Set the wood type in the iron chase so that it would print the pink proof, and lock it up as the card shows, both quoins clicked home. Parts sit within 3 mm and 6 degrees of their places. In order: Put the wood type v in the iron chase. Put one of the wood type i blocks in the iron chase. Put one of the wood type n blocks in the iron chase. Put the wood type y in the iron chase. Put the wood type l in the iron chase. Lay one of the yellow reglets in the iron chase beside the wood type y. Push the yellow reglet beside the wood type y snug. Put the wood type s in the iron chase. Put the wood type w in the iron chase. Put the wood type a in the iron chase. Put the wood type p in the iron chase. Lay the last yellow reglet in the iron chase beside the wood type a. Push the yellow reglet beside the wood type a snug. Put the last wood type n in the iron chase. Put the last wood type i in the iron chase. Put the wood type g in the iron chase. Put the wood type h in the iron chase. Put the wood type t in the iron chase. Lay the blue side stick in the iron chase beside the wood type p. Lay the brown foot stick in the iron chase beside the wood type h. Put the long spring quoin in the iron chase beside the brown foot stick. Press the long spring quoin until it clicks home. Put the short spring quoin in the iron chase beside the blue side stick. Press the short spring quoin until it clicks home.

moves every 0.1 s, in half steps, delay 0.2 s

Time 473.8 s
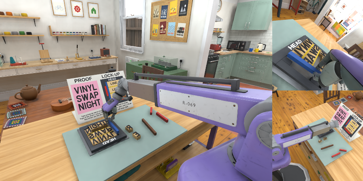C523 R464625431500600500418500443000t515542621i515565623m507533571r492529564l483531557e499570430

R508512505492506499500
R500508498
R496504494
R496500494
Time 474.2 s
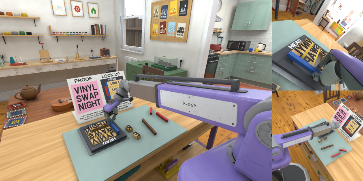C523 R465628432500600495416497446000t515542621i515565623m507533571r492529564l483531557e501573433

R498500496
R502500498
R504502498
hold
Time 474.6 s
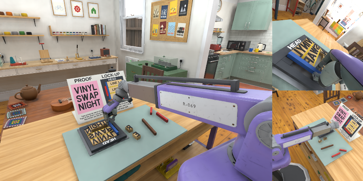C523 R464628431500600495416498446000t515542621i515565623m507533571r492529564l483531557e500574432

R504502496
R504502496
R504500496
hold
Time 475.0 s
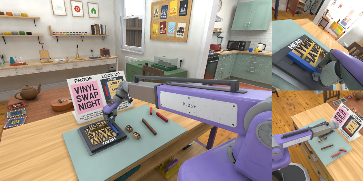C523 R465629431500600495416497446000t515542621i515565623m507533571r492529564l483531557e500574432

hold
hold
Rt501507498i501493499r500500499
R504500500t500501500i500501500r500500499
Rt500499500r499500500
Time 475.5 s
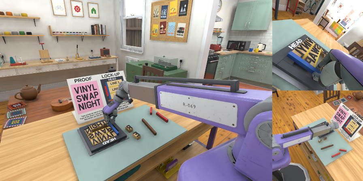C523 R465629431500600495416497446000t515542621i515565623m507533571r492529564l483531557e500574431

Rr499500500
R502498498t500499500i500500499r500500499
Rt500499500i500501500r500500499
Rt500494500i500505500m500500501r500500501l500500501
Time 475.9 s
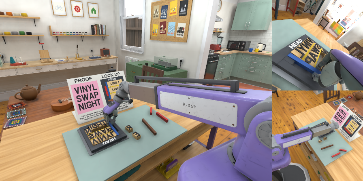C523 R465629431500600495416497446000t515541622i515567623m507533571r491529565l483531557e500575431

Rt500490500i500506501m500502505r500501505l500501504
Rt500488500m500502510r500501506l500500506
R502496500m500501506l500500509
R502490500i500499499m500502509r500501503l500500506
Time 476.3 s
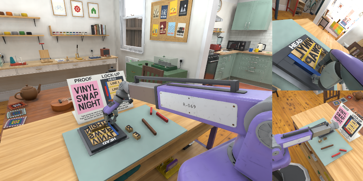C523 R465630431500600495416497446004t515533622i515572623m507534574r492529568l482532559e500575431

R502482498i500498499m500501506r500501503
R502474498i500498500m500501506r500501503l500501502
R502474498i499498500m499501503r499501503l500501502
Ri500497500m499501502r499501503l500501502
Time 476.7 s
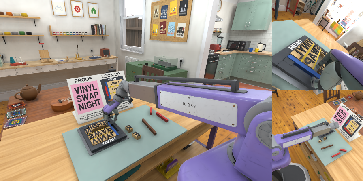C523 R465627431500600495416498446011t515527622i515571623m507535584r492530573l482531566e500573431

Rr500501503l500501502
hold
Rl501500503
R504496500t500497500i500502500
R520488501l500500501
